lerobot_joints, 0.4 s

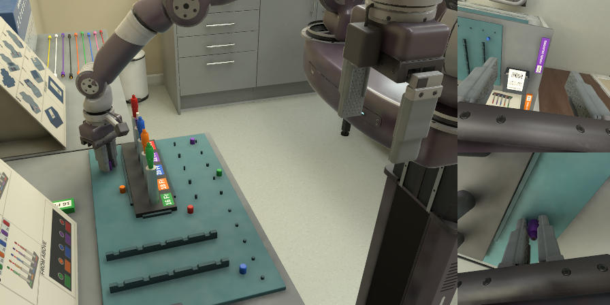R joints 15 80 21 36 0 45 35, 561 -322 28, -1 0 -100, 77 64 -1, 16. L joints 22 -5 -4 139 0 50 -22, 269 275 406, 0 1 -100, 0 100 1, 94. Torso joints 914. Base. Camera 556 636 644, -26 -80 -54, -95 30 1
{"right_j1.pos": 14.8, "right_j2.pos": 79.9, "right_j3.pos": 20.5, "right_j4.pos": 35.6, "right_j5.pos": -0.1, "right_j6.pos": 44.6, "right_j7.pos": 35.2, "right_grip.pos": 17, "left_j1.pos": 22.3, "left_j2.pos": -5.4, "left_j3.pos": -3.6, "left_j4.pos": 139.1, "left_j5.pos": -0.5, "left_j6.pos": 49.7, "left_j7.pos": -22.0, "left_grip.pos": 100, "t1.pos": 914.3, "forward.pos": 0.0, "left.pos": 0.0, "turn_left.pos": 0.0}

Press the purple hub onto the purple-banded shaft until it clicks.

{"right_j1.pos": 14.8, "right_j2.pos": 67.8, "right_j3.pos": 24.6, "right_j4.pos": 43.3, "right_j5.pos": -0.1, "right_j6.pos": 44.6, "right_j7.pos": 30.9, "right_grip.pos": 0, "left_j1.pos": 22.3, "left_j2.pos": -5.5, "left_j3.pos": -3.6, "left_j4.pos": 139.2, "left_j5.pos": -0.4, "left_j6.pos": 49.7, "left_j7.pos": -22.0, "left_grip.pos": 100, "t1.pos": 914.4, "forward.pos": -0.1, "left.pos": 0.0, "turn_left.pos": 0.0}
